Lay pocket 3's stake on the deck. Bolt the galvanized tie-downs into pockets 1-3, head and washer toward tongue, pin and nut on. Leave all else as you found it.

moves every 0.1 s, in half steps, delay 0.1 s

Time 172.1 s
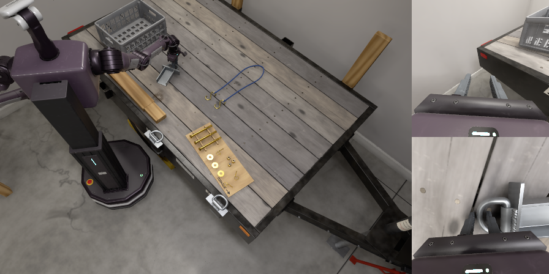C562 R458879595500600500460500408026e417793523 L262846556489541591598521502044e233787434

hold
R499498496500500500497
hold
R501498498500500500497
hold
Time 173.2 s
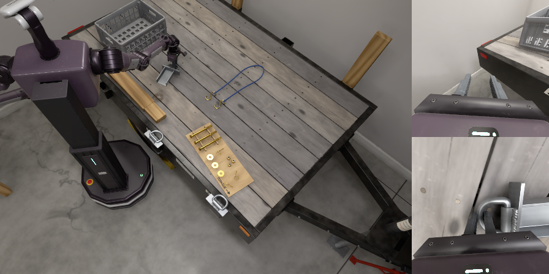C562 R458879596500600500460500408015e417794523 L262846557489541591598521502044e233787434

R501482498
R501474498
R499470496
R498470493
R497474490
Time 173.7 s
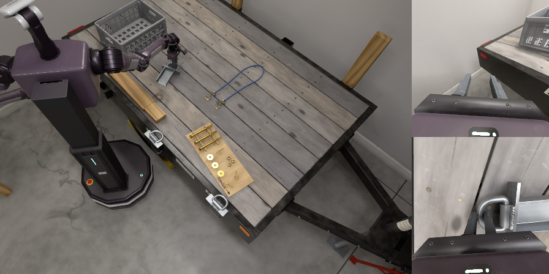C562 R458875596500600500460500408015e416795522 L262846557489541591598521502044e233787434

R496474488
R493474485500500500500
R492476480
R491480478501500498500
R491484478
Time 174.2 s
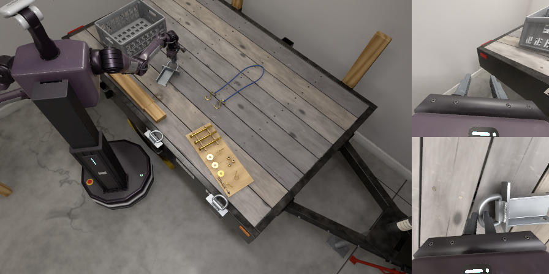C562 R457868594500600501460501409015e415799517 L262846557489541591598521502044e233787434

R489488477502498501500
R488490475502498501500
R486492472501500498500
R487498470501500498500
R487502470
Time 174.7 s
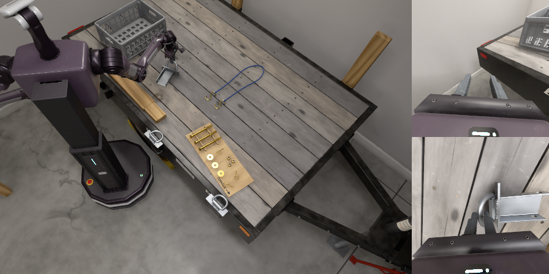C562 R455863589502600505460506409015e413805509 L262846557489541591598521502044e233787434

R486506472500500500500
R489510477
R493510485
R496510492
hold
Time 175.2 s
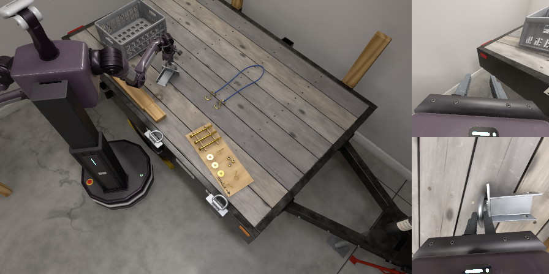C562 R453862584503600507460508409014e411809503 L262846556489541591598521502044e233787434

hold
R499508496499500502493
R499508496499500502493
R499508496498500499493
hold
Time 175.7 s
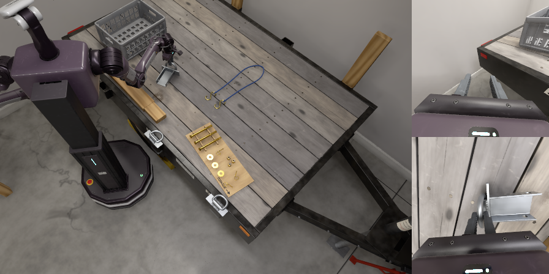C562 R453862584503600507460508409014e411809503 L262846557489541591598521502044e233787434

hold
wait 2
R498498495500498500500
R496486492502498501500
R494472487503500499500
R495456485505500498500
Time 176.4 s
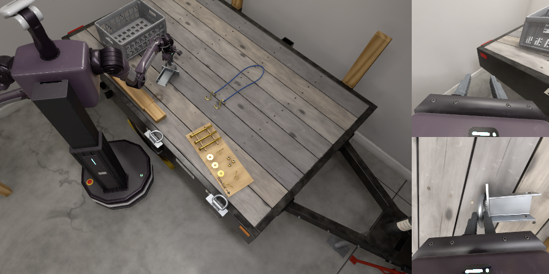C562 R452862583503600507460508409014e411809502 L262846557489541591598521502044e233787434

R493450483
R491448482503500497500
R492452480505500498500
R490458480505500498500
R489460477505500498500
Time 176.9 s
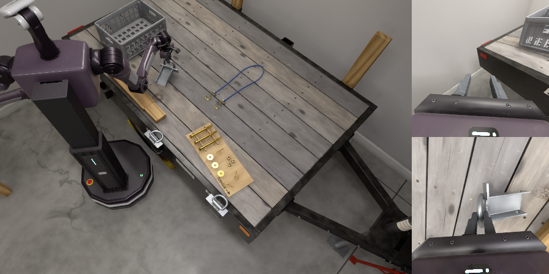C562 R451851579505599512460513409014e416811495 L262846557489541591598521502044e233787434

R490462475505500498500
R488464473505500498500
R487466470505500498500
R485468469504500499500
R486470468503500499500
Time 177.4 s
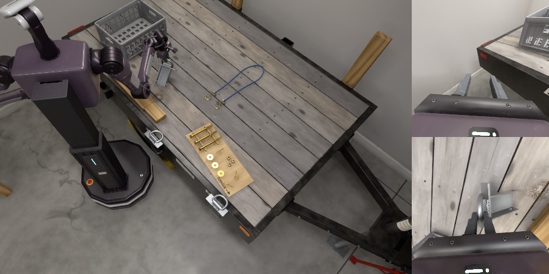C562 R448842572507598517461518410014e420813485 L262846557489541591598521502044e233787434

R484474467503500499500
R485476465505500498500
R483478462
R483480462503500499500
R485484465503500499500
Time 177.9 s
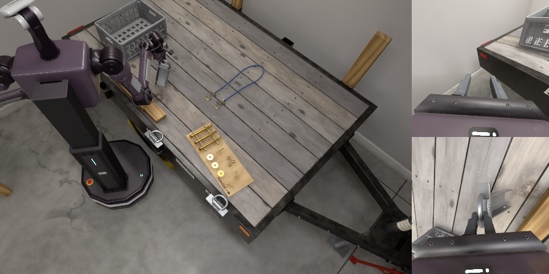C562 R444836564509597521461523411014e423813475 L262846557489541591598521502044e233787434

R485488469503500499500
R488492475503500499500
R489494477
R490496480500498500500
R492498480502498501500
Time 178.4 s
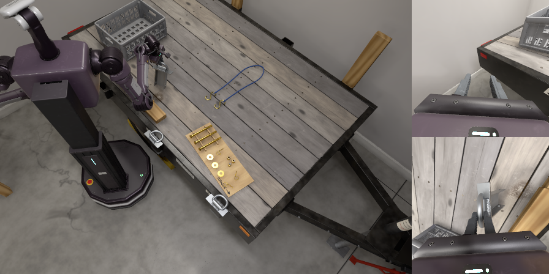C562 R440833556511596524461527412014e425812465 L262846557489541591598521502044e233787434

R492500480
R490500480500500500500
R490500480500500500500
R492502480500500500500
R491504482500500500500
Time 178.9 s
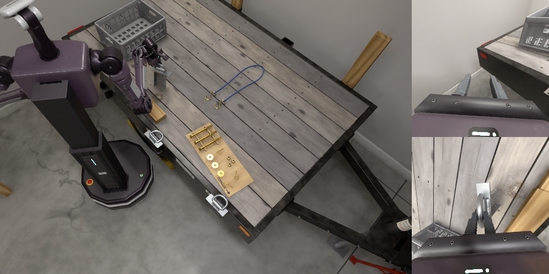C562 R439832551512596526462529412014e424812460 L262846557489541591598521502044e233787435

R491504482500500500500
R490506480500500500500
R492506480502500501500
R493506483
R494506487500500500500
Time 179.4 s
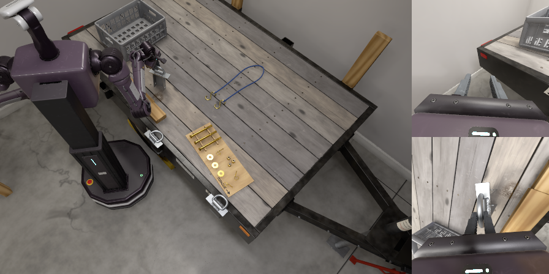C562 R436832546513595528462531413014e423811454 L262846557489541591598521502044e233787435

R496506494
hold
hold
R500512500500500500510
R500512500500500500504
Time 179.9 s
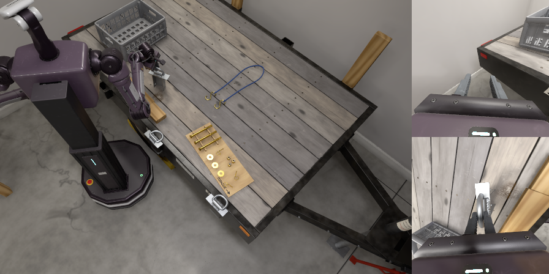C562 R436832545513595528462531413014e423810452 L262846557489541591598521502044e233787435

hold
hold
hold
hold
R503498499
